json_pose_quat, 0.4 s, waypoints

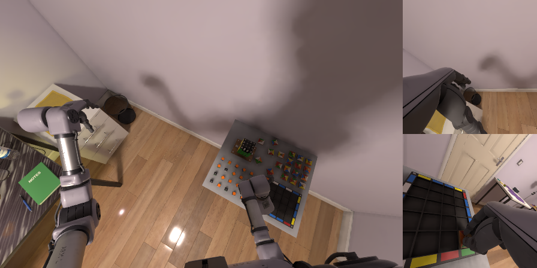R 120 -326 30, -2 -1 -100, -94 -35 2, 4, tips 15 36 124, 21 54 125, 5 56 125, -12 43 56, -28 40 50. L 593 424 338, 0 0 -100, -100 0 0, 96, tips 15 12 123, 26 -105 124, 5 -106 125, -16 -106 122, -40 -102 103. Base. Camera 215 -8 946, 36 -5 -93, -14 -99 0
{"right": {"position": [0.120, -0.326, 0.030], "rotation": [0.009, 0.821, -0.571, -0.005], "gripper": 0.004, "thumb": [0.015, 0.036, 0.124], "index": [0.021, 0.054, 0.125], "middle": [0.005, 0.056, 0.125], "ring": [-0.012, 0.043, 0.056], "little": [-0.028, 0.040, 0.050]}, "left": {"position": [0.593, 0.424, 0.338], "rotation": [0.000, -0.707, 0.707, 0.000], "gripper": 0.096, "thumb": [0.015, 0.012, 0.123], "index": [0.026, -0.105, 0.124], "middle": [0.005, -0.106, 0.125], "ring": [-0.016, -0.106, 0.122], "little": [-0.040, -0.102, 0.103]}, "base": [0.000, 0.000, 0.000]}

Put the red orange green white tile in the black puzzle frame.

{"right": {"rotation": [0.009, 0.821, -0.571, -0.006], "gripper": 0.014, "thumb": [0.015, 0.030, 0.124], "index": [0.022, 0.062, 0.125], "middle": [0.005, 0.062, 0.125], "little": [-0.027, 0.039, 0.051]}, "left": {"position": [0.593, 0.425, 0.338]}}
